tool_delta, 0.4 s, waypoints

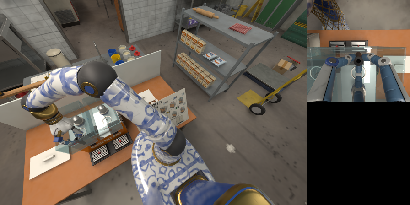R -401 578 150, 17 94 -29, -99 17 -2, 18, tips 0 -18 147, 15 8 146, -15 8 146. Base. Camera 878, 0 84 55, 100 0 0

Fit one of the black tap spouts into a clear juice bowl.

R499500518497495500485t500509496i492493495m509494495 B500500500
